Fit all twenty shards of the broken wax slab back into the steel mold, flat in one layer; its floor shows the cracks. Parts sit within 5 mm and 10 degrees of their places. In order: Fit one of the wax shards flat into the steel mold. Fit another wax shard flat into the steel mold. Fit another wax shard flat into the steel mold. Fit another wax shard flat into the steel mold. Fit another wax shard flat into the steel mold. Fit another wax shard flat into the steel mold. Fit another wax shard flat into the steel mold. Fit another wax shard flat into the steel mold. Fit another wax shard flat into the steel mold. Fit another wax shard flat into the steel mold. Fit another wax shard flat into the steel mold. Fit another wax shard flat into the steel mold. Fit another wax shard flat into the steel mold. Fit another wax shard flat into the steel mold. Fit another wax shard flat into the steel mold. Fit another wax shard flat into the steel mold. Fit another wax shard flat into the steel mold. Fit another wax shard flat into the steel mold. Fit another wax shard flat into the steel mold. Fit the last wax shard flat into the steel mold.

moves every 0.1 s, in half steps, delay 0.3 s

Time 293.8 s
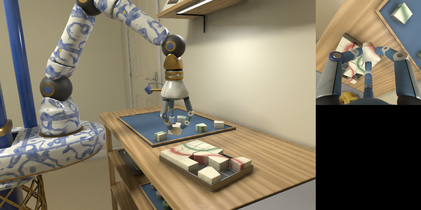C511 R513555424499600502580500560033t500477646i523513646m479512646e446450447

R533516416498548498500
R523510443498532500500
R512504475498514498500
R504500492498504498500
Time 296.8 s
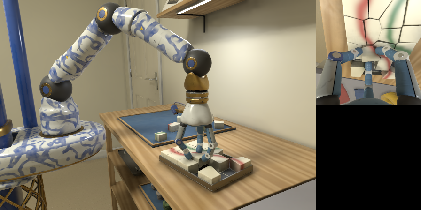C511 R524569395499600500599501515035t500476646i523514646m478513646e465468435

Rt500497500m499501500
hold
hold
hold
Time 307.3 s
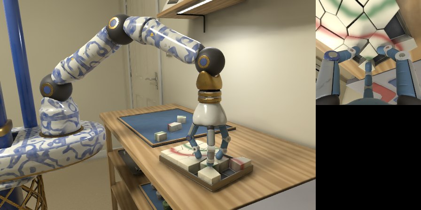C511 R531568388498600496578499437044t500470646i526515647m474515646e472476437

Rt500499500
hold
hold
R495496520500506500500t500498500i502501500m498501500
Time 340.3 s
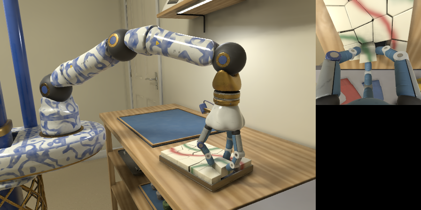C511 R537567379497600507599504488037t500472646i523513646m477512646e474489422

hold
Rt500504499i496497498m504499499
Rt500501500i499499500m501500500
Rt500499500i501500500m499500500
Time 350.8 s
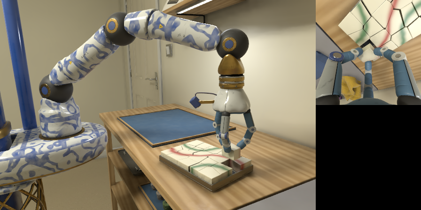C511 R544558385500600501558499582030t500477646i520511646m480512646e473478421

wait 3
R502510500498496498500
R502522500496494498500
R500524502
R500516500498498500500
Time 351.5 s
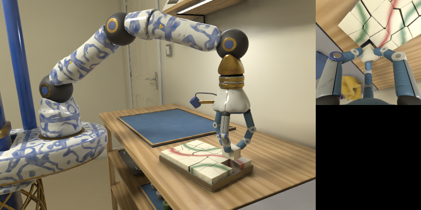C511 R544559385500600500558499581030t500477646i520511646m480512646e474478421

R500508500
hold
hold
hold
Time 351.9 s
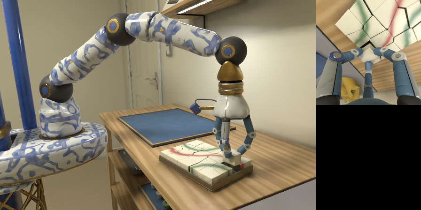C511 R545563385501600499556500583030t500477646i520511646m480512646e474478422

R498500500t500507497i494495497
R498502500500500498500
R498506500
R498508500
R500510502
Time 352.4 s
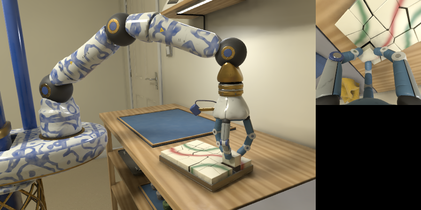C511 R545563385501600498556501583030t500477646i520511646m480512646e474478422

R502510504502500502500m507494497
R502510504
R500510500504500502500
R500510500
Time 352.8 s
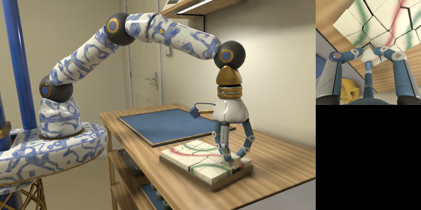C511 R545565385502600499556500583030t500477646i520510646m480512646e474478422

R500512500
R500508500
hold
R500500500i493497498
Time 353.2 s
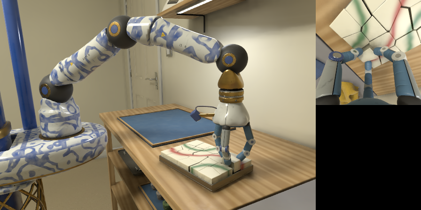C511 R545568386501600501556499583030t500477646i520510646m479511646e475480421

hold
Rt500505498i495497498m506496497
Rt500502499i498499499m502498499
Rt500499500i501500500m499500500
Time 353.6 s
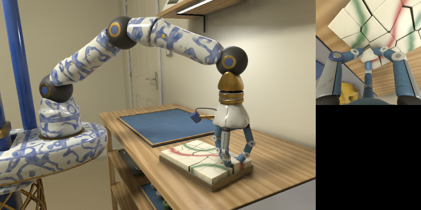C511 R545568386501600501556499583030t500477646i520511646m479512646e475480421

Rt500499500i501500500m499501500
Rt500498500i502501500m499501500
Rt500498500i502501500m498501500
Rt500498500
Ri502501500
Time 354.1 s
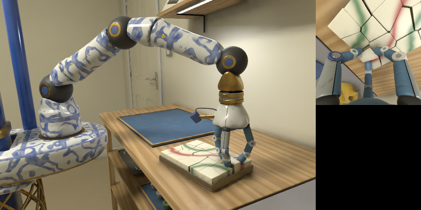C511 R545568386501600501556499583033t500475646i521511647m478513647e475480421

Rt500499500i501501500
R500496500i501501500
R500490500
R500484500
R500480500i500501500
R500486500
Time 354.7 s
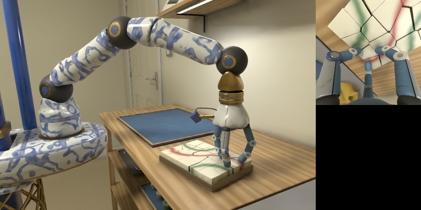C511 R545568386501600501556499583038t500473646i523513647m476513647e475480421

hold
hold
R483452509t500497500i503501500m498502500
R465408520t500491500i507504500m493504500
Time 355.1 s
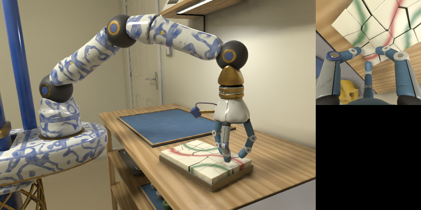C511 R545565386501600501556499583038t500473646i524514647m476513647e474479421

R438410534t500487500i512507500m488507500
R423442546t500484500i514508500m485508500
R415450549502500502500t500483500i515509500m485509500
R417442547i511506500
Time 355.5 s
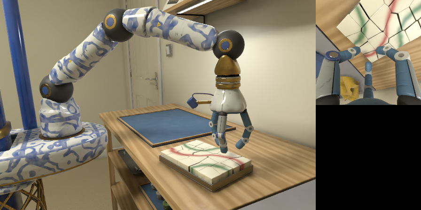C511 R542556388501600500556499583045t500469647i526515647m474515647e470472423

R434448538
R456464527
R477480513
hold
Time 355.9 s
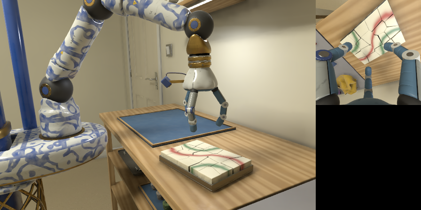C511 R527545396501600500555499583080t500451647i541524647m459524647e455455431

hold
hold
R500500502
hold
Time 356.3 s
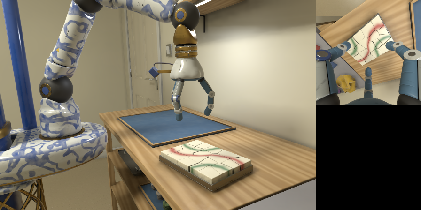C511 R519539400501600501555499583088t500448647i545526647m455526647e449451434

hold
hold
hold
hold
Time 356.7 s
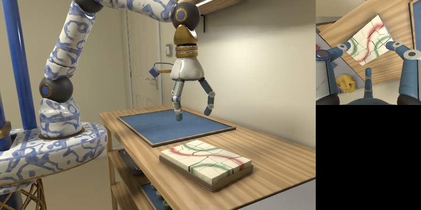C511 R519539401500600501555499583088t500448647i545526647m455526647e449451434

hold
hold
hold
hold
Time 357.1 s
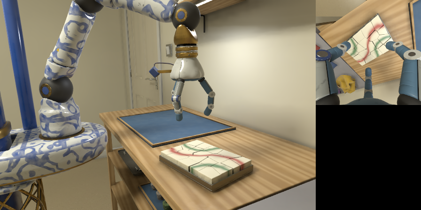C511 R519539401500600501555499583088t500448647i545526647m455526647e449451434

done
